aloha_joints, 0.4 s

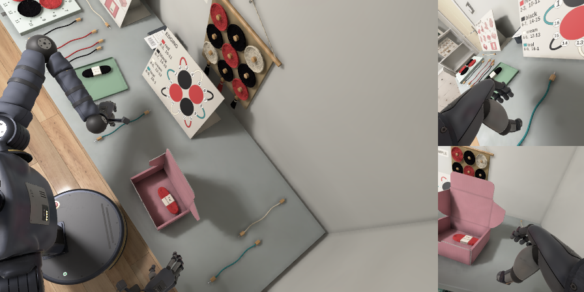R joints -17 49 18 126 75 -50 7, 448 -277 961, 21 49 -85, 93 18 33, 80, tips 16 0 124, 21 94 125, 4 95 126, -13 95 122, -27 92 108. L joints 95 68 -124 135 46 -101 153, 374 371 892, 9 4 -100, -19 -98 -5, 52, tips 15 -13 124, 21 -80 125, 4 -81 125, -13 -80 121, -28 -83 109. Torso joints 702. Camera 451 -253 2169, 25 28 -93, 94 -29 17
[1.652, 1.192, -2.171, 2.353, 0.800, -1.767, 2.664, 0.54, 0.015, -0.013, 0.124, 0.021, -0.080, 0.125, 0.004, -0.081, 0.125, -0.013, -0.080, 0.121, -0.028, -0.083, 0.109, -0.297, 0.863, 0.307, 2.203, 1.307, -0.866, 0.127, 0.83, 0.016, 0.000, 0.124, 0.021, 0.094, 0.125, 0.004, 0.095, 0.126, -0.013, 0.095, 0.122, -0.027, 0.092, 0.108, 0.702]

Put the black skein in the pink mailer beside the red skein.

[1.634, 1.536, -2.105, 2.219, 0.708, -1.623, 2.316, 0.54, 0.015, -0.013, 0.124, 0.021, -0.080, 0.125, 0.004, -0.081, 0.125, -0.013, -0.081, 0.121, -0.027, -0.083, 0.109, -0.296, 0.864, 0.306, 2.202, 1.308, -0.866, 0.127, 0.83, 0.016, 0.000, 0.124, 0.021, 0.094, 0.125, 0.004, 0.094, 0.126, -0.013, 0.095, 0.122, -0.028, 0.096, 0.106, 0.702]
